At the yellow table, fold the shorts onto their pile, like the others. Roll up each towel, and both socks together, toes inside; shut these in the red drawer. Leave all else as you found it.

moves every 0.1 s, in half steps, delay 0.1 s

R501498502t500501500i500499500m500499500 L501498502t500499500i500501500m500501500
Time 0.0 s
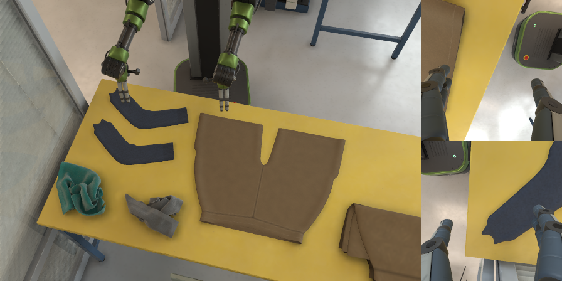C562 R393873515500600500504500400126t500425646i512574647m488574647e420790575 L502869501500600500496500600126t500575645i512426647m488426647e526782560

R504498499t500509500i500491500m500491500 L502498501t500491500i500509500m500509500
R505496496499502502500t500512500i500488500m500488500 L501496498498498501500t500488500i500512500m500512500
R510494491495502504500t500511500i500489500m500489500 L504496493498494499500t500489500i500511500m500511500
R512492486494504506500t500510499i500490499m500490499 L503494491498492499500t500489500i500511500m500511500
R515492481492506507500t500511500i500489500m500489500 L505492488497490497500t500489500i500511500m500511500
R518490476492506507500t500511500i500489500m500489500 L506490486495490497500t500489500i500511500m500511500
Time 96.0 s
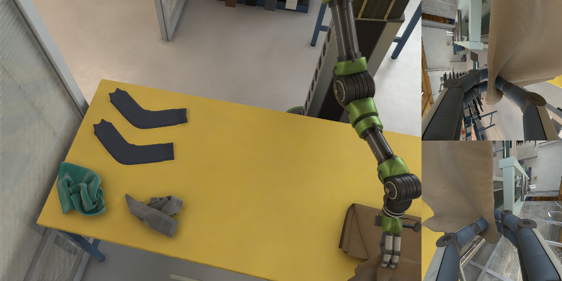C562 R621811308488544411490410457002t500488643i512505647m488508647e605767435 L668811297471544415510590543003t500511643i512491647m488491646e690769424

hold
hold
hold
hold
hold
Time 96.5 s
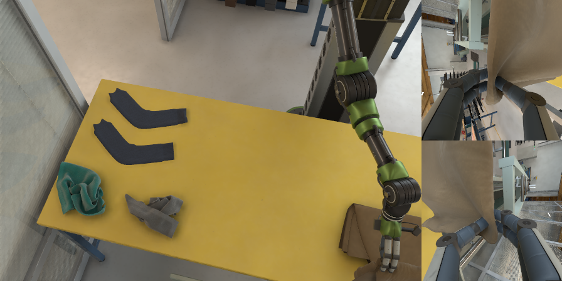C562 R620812306488544411490410457002t500488643i512505647m488508647e605764433 L668812295471544415510590543003t500511643i512491647m488491646e690767422

hold
hold
R497496504 L498494505
hold
hold
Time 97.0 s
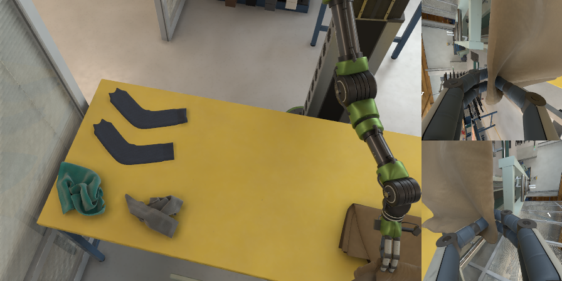C562 R620812306488544411490410457002t500488643i512505647m488508647e605764433 L668812295471544415510590543003t500511643i512491647m488491646e690767422

hold
hold
hold
hold
R500500509 L499500507
R500504513500500500500 L501504513
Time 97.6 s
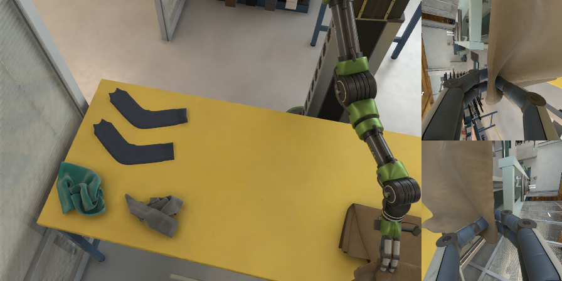C562 R620812306488544411490410457002t500488643i512505647m488508647e605764433 L668811295471544415510590543003t500511643i512491647m488491646e690767422

R502510519502500499500 L502510519502500499500
R503514525 L505514524
R505522531504500500500 L507520530504500498500
R505526535504500500500 L507526534504500498500
R507530539506500499500 L509530538505500497500
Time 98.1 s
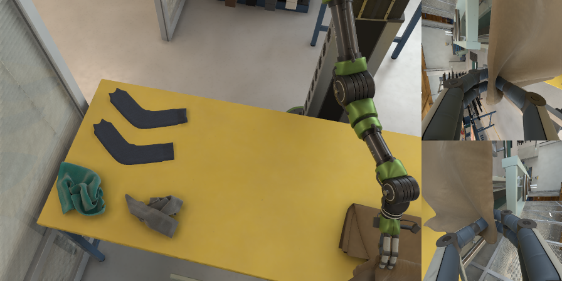C562 R621814309488545411490411456002t500488643i512505647m488508647e605767436 L669814298472545415510589544003t500511643i512491647m488491646e690770425

R508530540505500497500 L509530538506500499500
R508530540505500497500 L510530540
R507530539505500497500 L508530540504500500500
R507532539506500499500 L508532540505500497500
R507530539506500499500 L508532540505500497500
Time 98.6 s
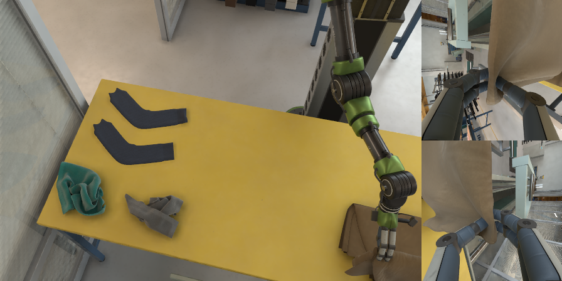C562 R623821317489549413489413452002t500488643i512505647m488508647e605773441 L670821306472549417511587548003t500511643i512491647m488491646e691776431

R508532540 L509530538505500497500
R508530540505500497500 L510532540506500499500
R508532540505500497500 L509530538
R507530539506500499500 L510532540505500497500
R507532539506500499500 L509530538505500497500
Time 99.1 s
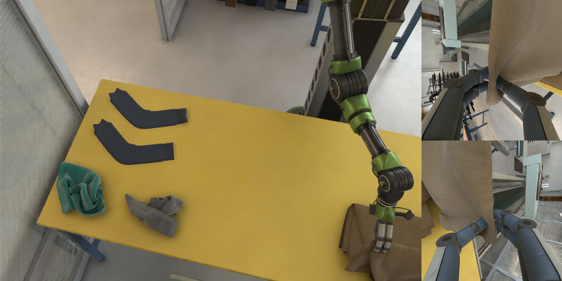C562 R625829325489553416488415448002t500488643i512505647m488508647e604779447 L672829314472553420512585552003t500511643i512491647m488491646e692782437

R507532539506500499500 L509532538505500497500
R507530539505500497500 L509532538506500499500
R507530539505500497500 L507532539
R505526535 L507526534504500498500
R505524531504498500500 L505522531504500498500
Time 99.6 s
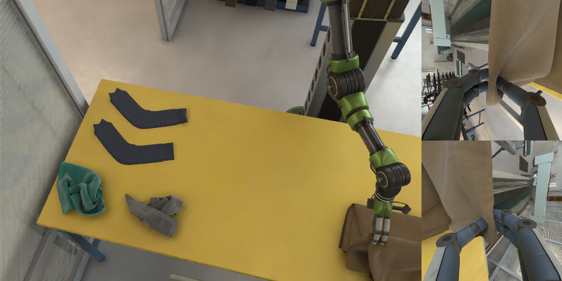C562 R626836333490557418487418444002t500487643i512505647m488507647e604783452 L674836322473556422513582555003t500511643i512491647m488491646e693786443

R505518524 L504516522
R502514519 L504512518
R501508513502500499500 L501508513502500499500
R499502507
L499498503
